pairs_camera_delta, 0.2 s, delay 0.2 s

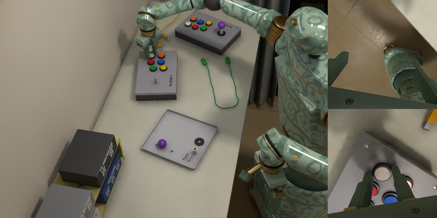R -57 -249 2033, 8 66 75, 72 -55 41, 32. L 298 230 1310, 8 66 75, -26 -71 65, 110. Base. Camera 1426, -8 -66 -75

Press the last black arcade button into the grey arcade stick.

R: position x=+0 y=-1 z=-1 rotation rx=-0.1 ry=+0.0 rz=+0.1 grip=+7 | L: position x=+0 y=-1 z=+0 rotation rx=-0.1 ry=+0.0 rz=+0.0 | base forward=+0 left=+0 turn_left=+0.0
